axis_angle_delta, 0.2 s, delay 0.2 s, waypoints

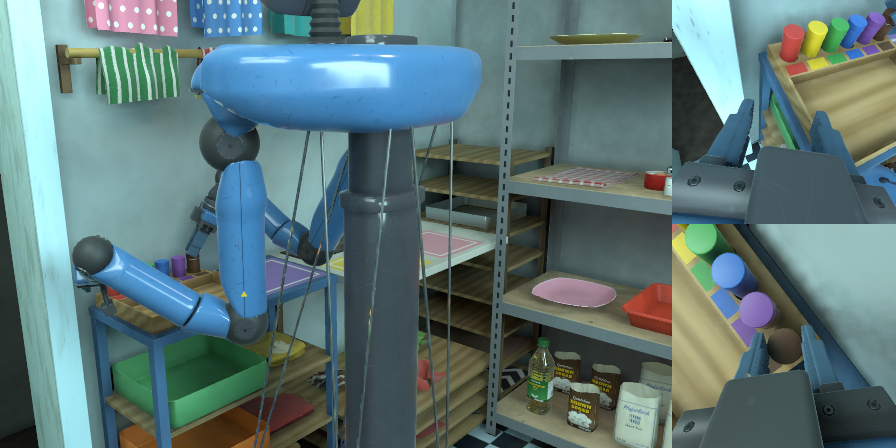R 559 -8 828, 23 44 -87, 88 -47 -1, 36. L 404 332 856, 73 -43 -53, -51 -86 0, 60. Base. Camera -889 970 1323, 66 -71 -24, -74 -68 -1

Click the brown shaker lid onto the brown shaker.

right position: 0.0 0.0 -0.5; rotation: -0.20 -0.07 -0.98 0.4; gripper: 0.0
left position: 0.0 0.0 0.0; rotation: 0.53 0.84 0.09 0.9; gripper: 6.1
base: 0.0 0.0 0.0
